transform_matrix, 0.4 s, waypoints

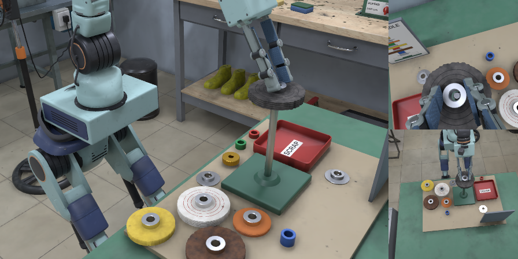R 575 5 280, 50 0 -87, -1 -100 -1, 35. Base. Camera 922 -691 630, -53 67 -53, 78 62 0
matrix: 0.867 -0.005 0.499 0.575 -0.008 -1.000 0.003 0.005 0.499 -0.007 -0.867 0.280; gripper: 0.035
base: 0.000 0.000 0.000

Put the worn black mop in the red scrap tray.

matrix: 0.864 -0.009 0.503 0.561 -0.012 -1.000 0.002 0.047 0.503 -0.008 -0.864 0.312; gripper: 0.000
base: 0.000 0.001 0.000
